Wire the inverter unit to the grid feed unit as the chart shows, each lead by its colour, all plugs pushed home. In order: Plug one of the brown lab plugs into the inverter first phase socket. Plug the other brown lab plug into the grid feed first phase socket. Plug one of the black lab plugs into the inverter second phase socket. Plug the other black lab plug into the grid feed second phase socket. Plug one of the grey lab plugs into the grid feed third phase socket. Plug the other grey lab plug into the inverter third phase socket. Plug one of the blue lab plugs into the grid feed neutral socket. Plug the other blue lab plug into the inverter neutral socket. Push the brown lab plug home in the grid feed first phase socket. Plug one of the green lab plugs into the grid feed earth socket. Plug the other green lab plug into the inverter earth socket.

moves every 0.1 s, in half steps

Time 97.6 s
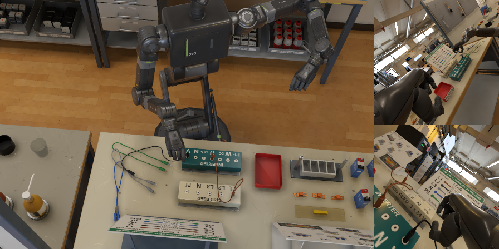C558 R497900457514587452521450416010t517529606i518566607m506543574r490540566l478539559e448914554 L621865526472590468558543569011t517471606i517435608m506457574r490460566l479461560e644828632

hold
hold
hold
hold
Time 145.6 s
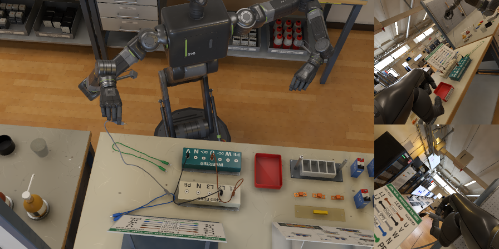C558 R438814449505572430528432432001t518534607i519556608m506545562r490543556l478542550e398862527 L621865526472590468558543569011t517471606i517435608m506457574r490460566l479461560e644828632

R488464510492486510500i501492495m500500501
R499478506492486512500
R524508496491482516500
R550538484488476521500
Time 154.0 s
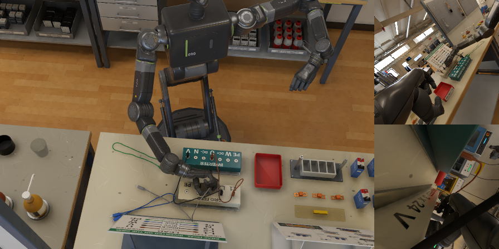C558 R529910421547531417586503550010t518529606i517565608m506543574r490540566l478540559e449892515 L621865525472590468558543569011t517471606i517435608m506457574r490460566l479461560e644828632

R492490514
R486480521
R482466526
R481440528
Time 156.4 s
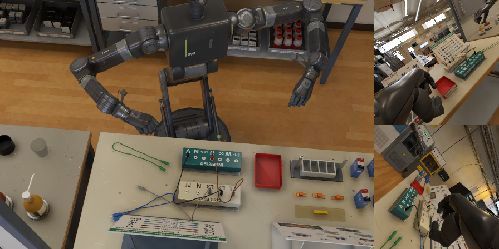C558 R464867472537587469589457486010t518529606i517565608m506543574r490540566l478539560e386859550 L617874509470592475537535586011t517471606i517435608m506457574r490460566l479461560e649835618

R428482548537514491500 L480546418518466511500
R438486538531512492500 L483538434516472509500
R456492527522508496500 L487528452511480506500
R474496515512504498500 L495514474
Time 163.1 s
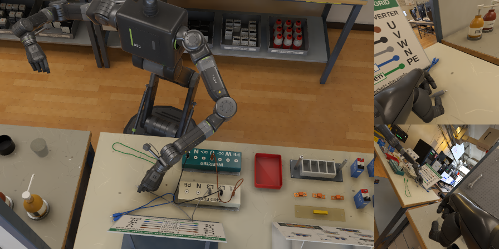C558 R345865550522591464545458421010t518529606i517565608m506543574r490540566l478539560e343865651 L454919437462591517541500591011t517471606i517435608m506457574r490460566l479461560e544862498

hold
hold
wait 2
L500498500e499518506
Le496536513
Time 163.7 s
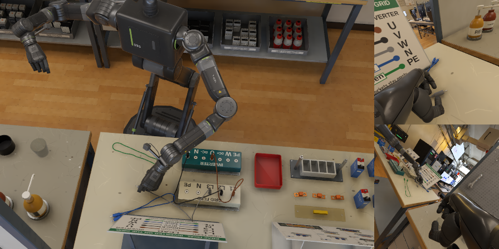C558 R345865550522591464545458421010t518529606i517565608m506543574r490540566l478539560e343865651 L454918437462591517541500591011t517471606i517435608m506457574r490460566l479461560e544863498

Le494550520
Le490552522
Le486554523
Le482554524
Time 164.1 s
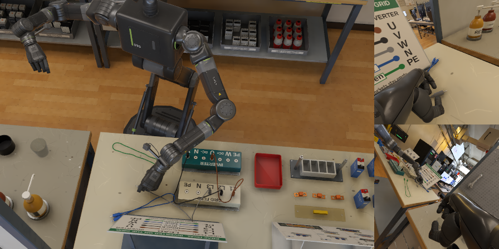C558 R345865550522591464545458421010t518529606i517565608m506543574r490540566l478539560e343865651 L453918437462591517541500591011t517471606i517435608m506457574r490460566l479461560e542873502

Le478554525
Le474554525
Le468554526
Le464552527
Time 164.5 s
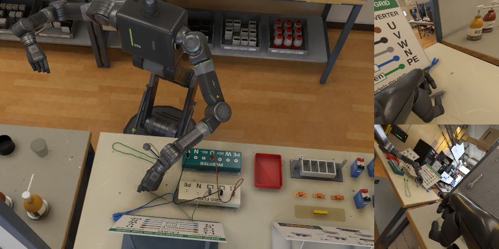C558 R345865550522591464545458421010t518529606i517565608m506543574r490540566l478539560e343865651 L454919437462591517541500591011t517471606i517435608m506457574r490460566l479461560e537883506

Le459548528
Le454546527
Le450544528
Le446542527
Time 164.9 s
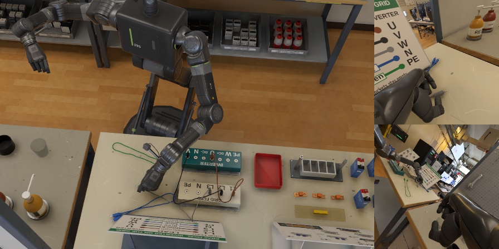C558 R344865550522591464545458421010t518529606i517565608m506543574r490540566l478539560e343865651 L453919437461591517541500591011t517471606i517435608m506457574r490460566l479461560e529892511

Le455530521
L502498500
hold
hold
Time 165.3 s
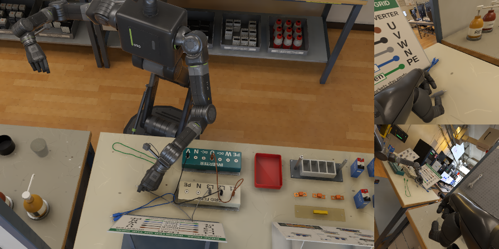C558 R344865550522591464545458421010t518529606i517565608m506543574r490540566l478539560e343865651 L453919437462591517541500591011t517471606i517435608m506457574r490460566l479461560e523896514

L501510494
L498520488
L495530487
L495534487
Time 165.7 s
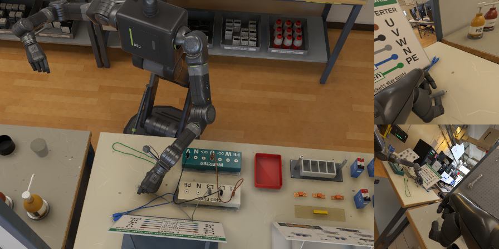C558 R344865550522591464545458421010t518529606i517565608m506543574r490540566l478539560e343865651 L453922435462591517541500591011t517471606i517435608m506457574r490460566l479461560e522895514

L498532490
L499526496
L502520500
L502520502
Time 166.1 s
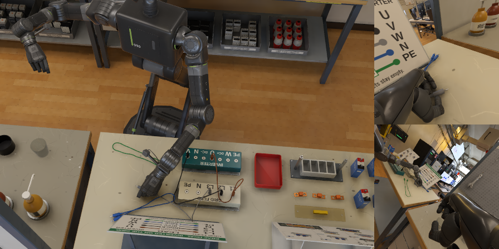C558 R344865550522591464545458421010t518529606i517565608m506543574r490540566l478539560e343865651 L452927434462591517541500591011t517471606i517435608m506457574r490460566l479461560e520896514

L502514500
L502510500
hold
hold
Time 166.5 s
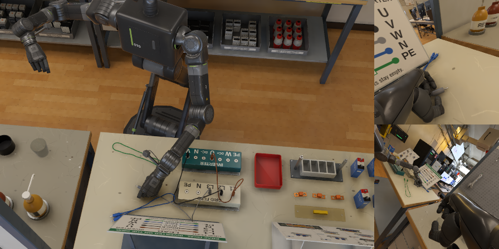C558 R344865551522591463545458422010t518529606i517565608m506543574r490540566l478539560e343865651 L452929434461591517541500591010t518471606i518435608m506457574r490460566l479461560e520896514

hold
Lt500495500i500505500
hold
hold
Li501505500
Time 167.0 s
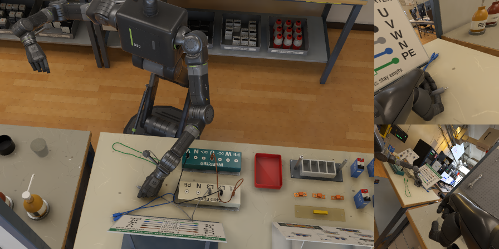C558 R344865551522591464545458421010t518529606i517565608m506543574r490540566l478539560e343865651 L452929434461591517541500591004t518467606i518439607m506457574r490460566l479461560e520896514

hold
Lt499499501i500505501
Lt500500499i500502499
Lt500493496i501508495m500500498r500499498l500499498
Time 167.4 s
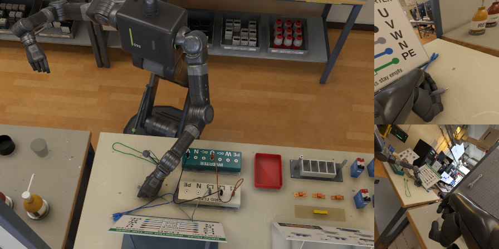C558 R344865551522591464545458421010t518529606i517565608m506543574r490540566l478539560e343865651 L452929434461591517541501591002t518467606i518442608m506457574r490460566l479461560e520896514

Lt502486492i503513491m500500497r500500497l501500497
Lt502485492i503514492m500500497l501499497
Lt501484492i503515492m500500497r500500497l501499498
Lm500500497r500500497l501500498
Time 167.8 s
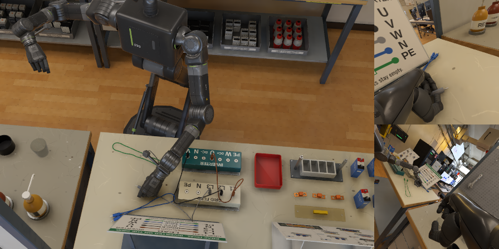C558 R344865551522591464545458421010t518529606i517565608m506543574r490540566l478539560e343865651 L452929434461591517541500591000t518465605i519443607m506457570r490460562l479460556e520896514

Lm500500497l500500498
Lm500500497r500500497l500500498
hold
Lm500500497r500499497l500499498
L502502502
L502496502
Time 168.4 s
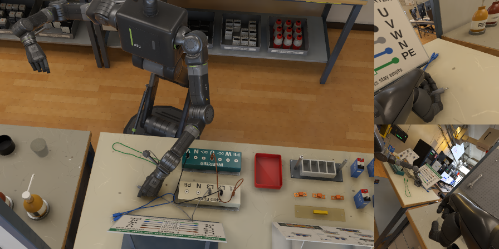C558 R344865551522591464545458421010t518529606i517565608m506543574r490540566l478539560e343865651 L452929434461591517541500591000t518465605i519443607m506457565r490459558l479459553e520896514

L502484502m500499498r500499498l500499498
L502466500t502486492i503513492
L502454500t501490495i502509495m500499498
L502452500t500494497i501506497m500499498r499499499
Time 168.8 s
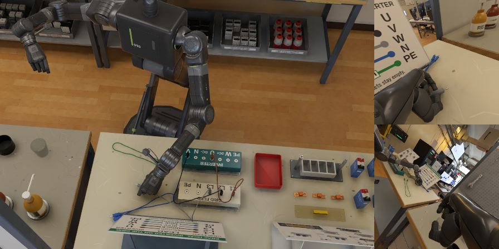C558 R344865550522591464545458421010t518529606i517565608m506543574r490540566l478539560e343865651 L452924434462591517541500591000t518465605i519443607m506456563r490459556l478458551e521895513

L502460500m500499499
L502472498r499498499
L502486500t501493497
hold
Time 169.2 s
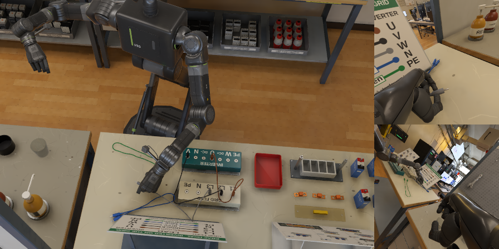C558 R344865550522591464545458421010t518529606i517565608m506543574r490540566l478539560e343865651 L452919434462591517541500591001t517465606i519443607m506455562r490457555l478458551e521894512

hold
hold
L511488502496504499500
L522476506489508496500
L537456511480512492500
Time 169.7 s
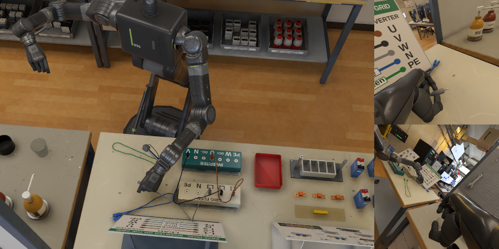C558 R344865550522591464545458421010t518529606i517565608m506543574r490540566l478539560e343865651 L454917434463592515543502590002t518465606i519443607m506455562r490457555l478458551e523894512

L548444517473516487500
L556432518469520486500
L559432519469522486500t502491496i502508496
L559432519469522486500t502489495i502510495
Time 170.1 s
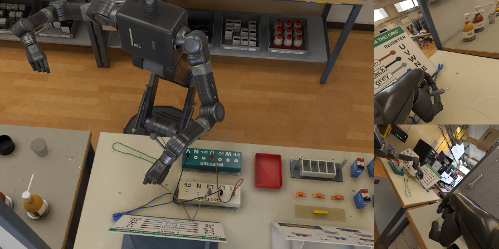C558 R345865550522591464545458421010t518529606i517565608m506543574r490540566l478539560e343865651 L464905437473596501554514583001t518465606i519443607m506455562r490457555l478458551e534892514

L559436519468522484500t502488493i502511493
L561440519471520485500t502486492i502513492
L563440519471520485500t502485491i503514491
L563442519469520486500t502487493i503513493
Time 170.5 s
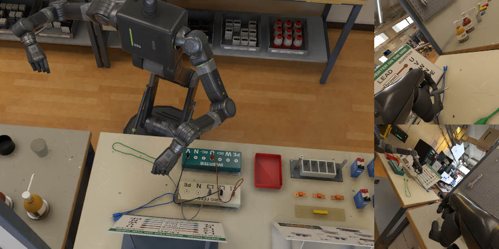C558 R345865550522591464545458421010t518529606i517565608m506543574r490540566l478539560e343865651 L475894441482597484566524571001t518465605i519443607m506455562r490457555l478458551e546888516

L563444521469522486500t501488493i502512493
L567448520471520485500t501490495i502510495
L571452521471520485500t500494497i500506497e569472534
L573458521469520486500i498506496
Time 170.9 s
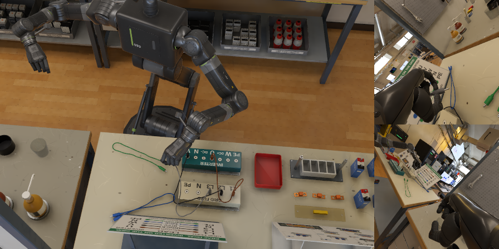C558 R345865550522591464545458422010t518529606i517565608m506543574r490540566l478539560e343865651 L488883444489594467578529556001t518465606i520443607m506455562r490457555l478458551e560882521

L574462523469522486500t501492496i500508496
L575468522468520484500t502489495i502510495
L577474522470520483500t502488493i502511493
L580484524471520485500t502486492i503513492
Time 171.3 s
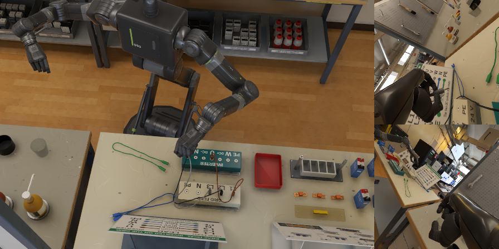C558 R345865551522591463545458422010t518529606i517565608m506543574r490540566l478539560e343865651 L502877448493586449587530538001t518465606i519443607m506455562r490457555l478458551e572878532

L584492523469520486500t502485491i503514491
L584504523469520486500t502484491
L586510522468520484500t502483491i503516491
L584518523470520483500
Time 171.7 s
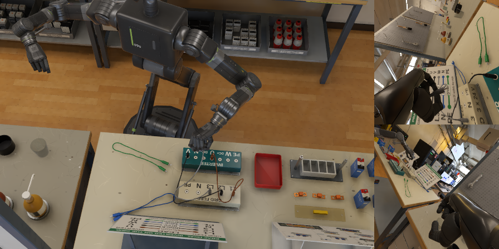C558 R345865551522591463545458422010t518529606i517565608m506543574r490540566l478539560e343865651 L518876453492574433594527520001t518465606i519443607m506455562r490457555l478458551e575882547

L581526521470520483500
L579532520471520485500
L577536518471520485500
L577540518471520485500
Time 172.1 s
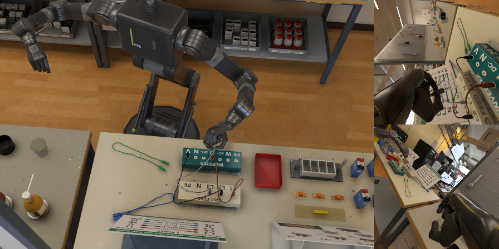C558 R345865551522591463545458422010t518529606i517565608m506543574r490540566l478539560e343865651 L533880457490560421598520502001t518465606i519444608m506455562r490457555l478458551e573889559

L575544518470520483500
L570548517471518485500
L564550514473516487500
L544554508482512491500t502484491i503515491
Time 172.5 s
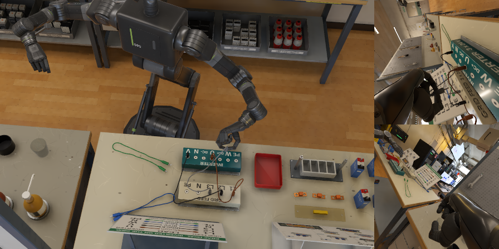C558 R345865551522591463545458422010t518529606i517565608m506543574r490540566l478539560e343865651 L547888461485545412599509487001t518465606i519444608m506455562r490457555l478458551e568895567

L523552504491506494500t502486492i502513492
L506544501t501490495i502509495
L500532500t501492496i502507496
L500518498
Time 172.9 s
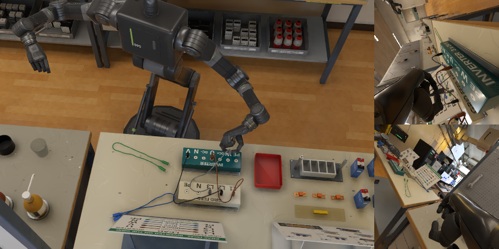C558 R345865551521591463545458421010t518529606i517565608m506543574r490540566l478539560e343865651 L550897462483542411599506484001t518465606i520443608m506455562r490457555l478458551e565898569

hold
Li500508496
hold
hold
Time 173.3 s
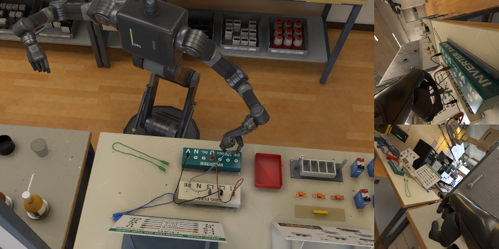C558 R345865551521591463545458422010t518529606i517565608m506543574r490540566l478539560e343865651 L550898462483542411599506484001t518465606i519443608m506455562r490457555l478458551e565898569

hold
hold
L497500496
hold
hold
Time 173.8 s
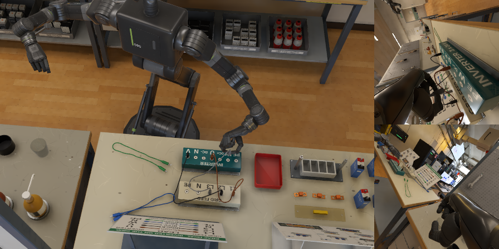C558 R345865551521591463545458422010t518529606i517565608m506543574r490540566l478539560e343865651 L549898461483542411599506484001t518465606i518443608m506455562r490457555l478458551e565898569

hold
L499512496496500499500
L499528496491500498500
L498540498489500498500
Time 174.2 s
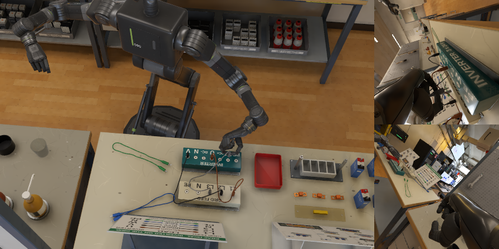C558 R345865551521591463545458422010t518529606i517565608m506543574r490540566l478539560e343865651 L549901461484539409599504484001t518465606i518443608m506455562r490457555l478458551e563899569

L498540498489500498500
L498534498
L500522498
L500514498
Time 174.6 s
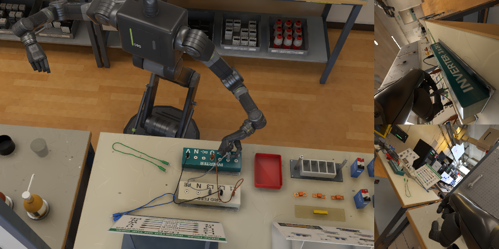C558 R345865551522591463545458422010t518529606i517565608m506543574r490540566l478539560e343865651 L549907461484536408599503484001t518465606i518443608m506455562r490457555l478458551e559902570

L500508498
L500504498
hold
hold
L500506498
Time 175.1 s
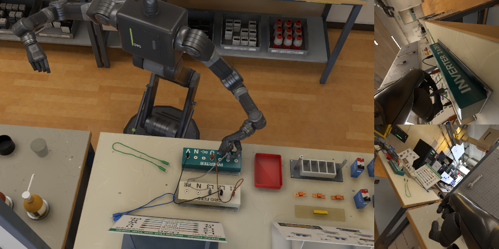C558 R345865551522591463545458422010t518529606i517565608m506543574r490540566l478539560e343865651 L549907461484536408599503484001t518465606i518443608m506455562r490457555l478458551e559902571

L502512498
L502518498i502509495
L502522498t502489495i502510494
L504522497500500500500t502487494i502512493
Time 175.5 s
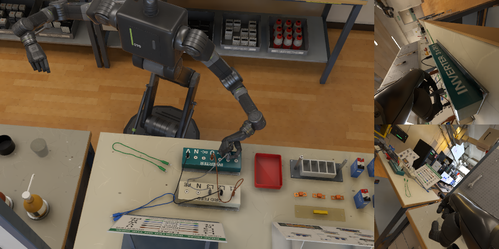C558 R345865551522591463545458422010t518529606i517565608m506543574r490540566l478539560e343865651 L549909461484535408599503484001t517465606i519443608m506455562r490457555l478458551e559903570

L504524497t503486493i503513492
L506526497t503485491i502515490
L506526497t505484491i501518488
L504522497i504517490
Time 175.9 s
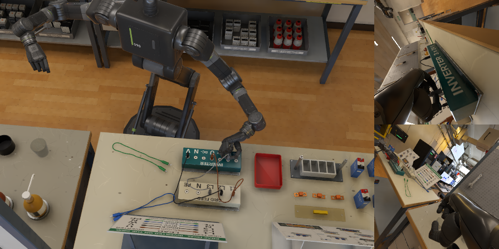C558 R344865551522591463545457422010t518529606i517565608m506543574r490540566l478539560e343864651 L550911461484535408599503484000t515464605i518443608m506455562r490457555l478458551e558903570

hold
hold
L502510498
L500506498
L500502498
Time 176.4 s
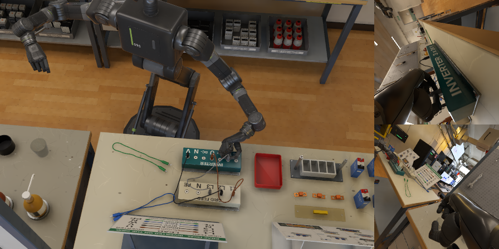C558 R345865551522591463545458422010t518529606i517565608m506543574r490540566l478539560e343864651 L549911461484535408599503484000t516464605i518443608m506455562r490457555l478458551e558903570

L498498498
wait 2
Lt504485492i503515491
Lt505483490i504516489
hold
